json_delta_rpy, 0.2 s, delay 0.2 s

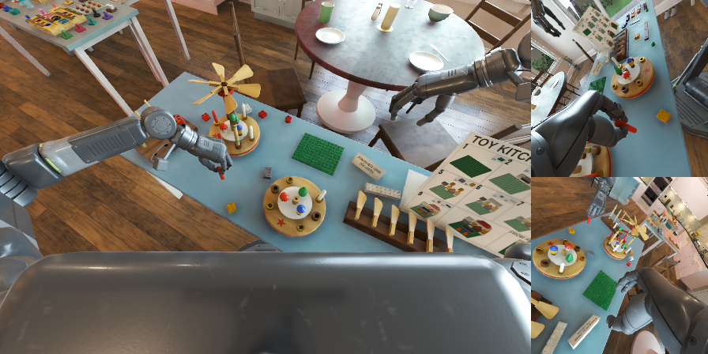R 432 -380 331, 0 0 -100, 42 91 0, 51, tips 15 14 124, 24 79 125, 6 80 125, -10 40 66, -21 39 60. L 365 151 170, 0 0 -100, 2 100 0, 5, tips 15 -36 124, 24 -55 126, 6 -57 125, -10 -42 56, -22 -41 51. Base. Head 0 62. Camera 57 -1 704, 47 0 -89, 0 -100 0

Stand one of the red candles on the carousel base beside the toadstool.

{"left": {"position": {"x": -21.4, "y": -44.1, "z": -5.4}, "rotation": {"roll": -0.1, "pitch": 0.0, "yaw": -7.6}, "grip": 0.00}}
